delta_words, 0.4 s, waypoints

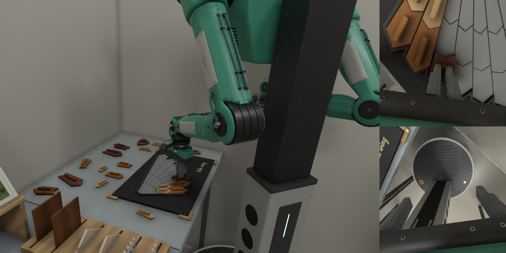R 323 382 995, -13 99 -8, 86 16 48, 110. L -5 522 864, 1 100 -1, -60 1 80, 7. Base. Camera 561, 2 34 94, 100 -7 0

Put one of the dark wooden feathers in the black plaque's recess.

R right 0 tipright 1 L right 4 down 4 tipaway 0 close 1 B500500499
